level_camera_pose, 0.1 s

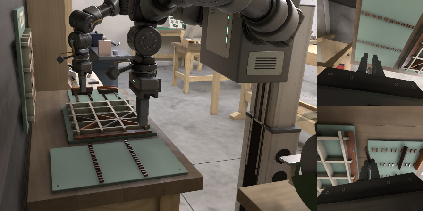R -313 376 1388, 2 100 2, -55 -1 84, 6. L -32 302 825, 0 100 0, -33 0 95, 15. Camera 437, 1 30 95, 100 -4 0
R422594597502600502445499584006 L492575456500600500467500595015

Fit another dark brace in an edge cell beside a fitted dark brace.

R425594582503600504432499573000
